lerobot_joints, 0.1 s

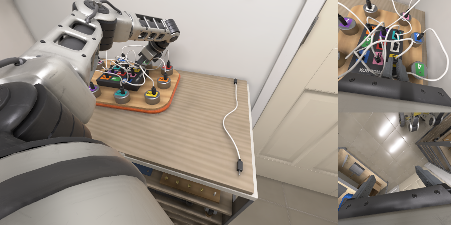R joints -6 116 28 105 -60 101 -154, 343 -381 292, 0 0 -100, 0 100 0, 110. L joints 102 57 -124 54 69 -94 -62, 423 645 104, -36 61 -71, 86 51 0, 12. Torso joints 346. Base. Head 49 44. Camera 94 62 424, 48 55 -69, 75 -66 0
{"right_j1.pos": -6.3, "right_j2.pos": 115.7, "right_j3.pos": 27.5, "right_j4.pos": 104.8, "right_j5.pos": -59.5, "right_j6.pos": 101.3, "right_j7.pos": -154.4, "right_grip.pos": 100, "left_j1.pos": 101.7, "left_j2.pos": 57.2, "left_j3.pos": -124.5, "left_j4.pos": 54.5, "left_j5.pos": 69.3, "left_j6.pos": -94.3, "left_j7.pos": -62.1, "left_grip.pos": 11, "t1.pos": 346.0, "forward.pos": 0.0, "left.pos": 0.0, "turn_left.pos": 0.0, "pan.pos": 48.7, "tilt.pos": 43.5}

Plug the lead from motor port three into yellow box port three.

{"right_j1.pos": -6.4, "right_j2.pos": 115.8, "right_j3.pos": 27.5, "right_j4.pos": 104.7, "right_j5.pos": -59.4, "right_j6.pos": 101.3, "right_j7.pos": -154.4, "right_grip.pos": 100, "left_j1.pos": 101.2, "left_j2.pos": 57.1, "left_j3.pos": -124.4, "left_j4.pos": 54.0, "left_j5.pos": 69.6, "left_j6.pos": -93.9, "left_j7.pos": -62.2, "left_grip.pos": 0, "t1.pos": 345.9, "forward.pos": 0.0, "left.pos": 0.0, "turn_left.pos": 0.0, "pan.pos": 48.6, "tilt.pos": 43.5}
